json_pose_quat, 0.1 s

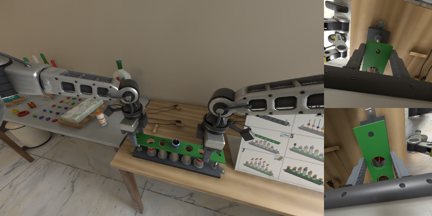R 404 -47 881, 0 0 -100, -100 -6 0, 52. L 389 215 879, 0 0 -100, 100 6 0, 52. Base. Camera 124 27 1245, 78 25 -58, 30 -95 0
{"right": {"position": [0.404, -0.047, 0.881], "rotation": [0.000, -0.727, 0.687, -0.001], "gripper": 0.052}, "left": {"position": [0.389, 0.215, 0.879], "rotation": [0.002, 0.687, 0.727, -0.001], "gripper": 0.052}, "base": [0.000, 0.000, 0.000]}

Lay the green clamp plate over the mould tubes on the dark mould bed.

{"right": {"position": [0.402, -0.047, 0.870], "rotation": [0.001, -0.727, 0.687, 0.001], "gripper": 0.042}, "left": {"position": [0.388, 0.215, 0.868], "rotation": [0.004, 0.687, 0.727, -0.002], "gripper": 0.041}}
